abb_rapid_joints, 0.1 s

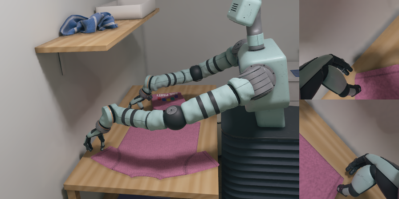R joints 61 34 -47 80 55 -83 75, 636 -132 47, 0 0 -100, 100 1 0, 37, tips 13 15 104, 18 64 105, 4 64 105. L joints 71 32 -45 45 63 -62 43, 727 225 49, 0 0 -100, -100 0 0, 36, tips 13 -15 104, 18 -64 105, 4 -64 105. Torso joints 217. Base. Camera 202 1298 739, 22 -90 -38, -97 -21 -8
T_ROB_R: MoveAbsJ [60.5,33.9,-46.9,80.4,54.7,-83.4,74.8], vmax, fine, tool0;
T_ROB_R: g_MoveTo 36.7;
T_ROB_R: Set_thumb [12.9,14.6,104.2];
T_ROB_R: Set_index [17.7,64.1,105.1];
T_ROB_R: Set_middle [3.5,63.9,104.9];
T_ROB_L: MoveAbsJ [70.6,31.9,-45.4,44.9,62.7,-61.9,42.8], vmax, fine, tool0;
T_ROB_L: g_MoveTo 36.4;
T_ROB_L: Set_thumb [13.0,-15.1,104.3];
T_ROB_L: Set_index [17.7,-64.3,105.3];
T_ROB_L: Set_middle [3.5,-63.8,105.1];
Set_torso [217.2];
Set_base [0.0,0.0,0.0];

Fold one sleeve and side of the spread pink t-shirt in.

T_ROB_R: MoveAbsJ [60.4,33.8,-47.0,80.4,54.5,-83.3,74.8], vmax, fine, tool0;
T_ROB_R: g_MoveTo 37.1;
T_ROB_R: Set_thumb [13.1,15.0,104.3];
T_ROB_R: Set_index [17.7,64.4,105.3];
T_ROB_R: Set_middle [3.5,64.3,105.0];
T_ROB_L: MoveAbsJ [70.5,31.8,-45.4,45.0,62.6,-61.9,43.0], vmax, fine, tool0;
T_ROB_L: g_MoveTo 36.8;
T_ROB_L: Set_thumb [13.1,-14.7,104.3];
T_ROB_L: Set_index [17.7,-64.7,105.4];
T_ROB_L: Set_middle [3.6,-64.2,105.1];
Set_base [0.0,-0.1,0.0];
